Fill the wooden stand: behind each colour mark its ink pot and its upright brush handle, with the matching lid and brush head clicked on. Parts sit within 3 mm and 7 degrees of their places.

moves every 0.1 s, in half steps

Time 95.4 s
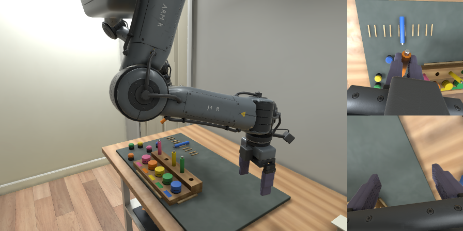C519 R556602394502600501529500404094e481523354 L495584504525597499537490407015e422486553

L497498452509508471500e442518469
L498498456509508471500e451526463
L495500453510508469500e456538454
L494500449513508467500e459552440
L493498444515508465500e467554436
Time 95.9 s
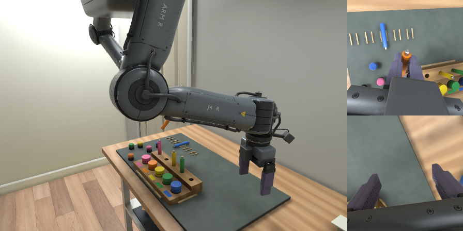C519 R556602394502600501529500404094e481523354 L494583490551586503526488404015e408495542

L493496436515510460500
L493496423517512453500
L490500415518514451500
L488508412518514449500
L490528420517512453500
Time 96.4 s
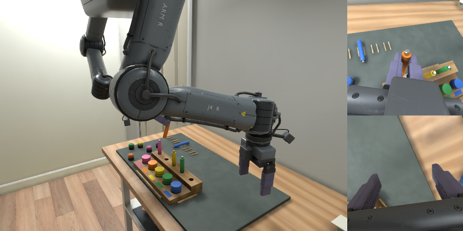C519 R556602394502600501529500404094e481523354 L491583468585553505510495401015e403510521

L491556430512510462500
L495568453507508475500
L497566479503504489500e524532443
L497546494503502497500
L499520499
